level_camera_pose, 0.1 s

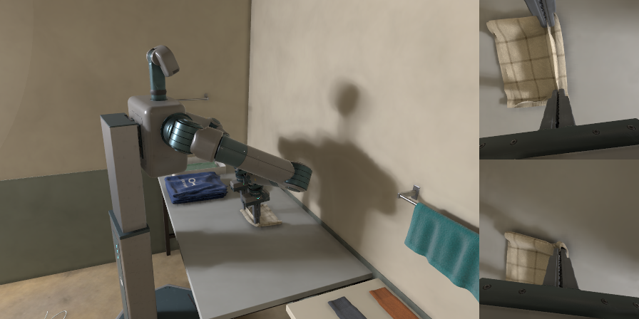R 104 861 1377, 7 99 10, -92 10 -37, 2. L 48 861 1518, 11 99 2, -92 11 -37, 2. Base. Camera 900, 1 36 93, 100 -2 0
R526715594507599510408510463002 L512715629511599502408511463002 B500500500

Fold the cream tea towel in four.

R526716594507599509407510464001 L512716630511599502408511463001
